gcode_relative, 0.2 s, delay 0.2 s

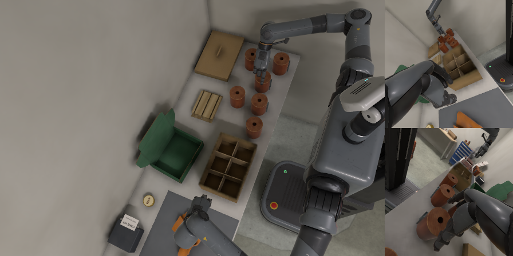R 432 -368 138, 1 2 -100, -5 100 2, 68, tips 17 -12 122, 29 101 125, 6 44 75, -13 41 66. L 428 364 244, 0 -1 -100, -17 99 -1, 26, tips 16 -25 124, 25 -68 125, 6 -68 125, -13 -40 67. Base. Camera 255 445 1468, 27 -29 -92, -91 -39 -14

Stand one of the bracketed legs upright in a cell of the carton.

T1 G91 G1 X0.8 Y0.0 Z-11.6 A0.2 B-0.1 C-0.3 S69.0
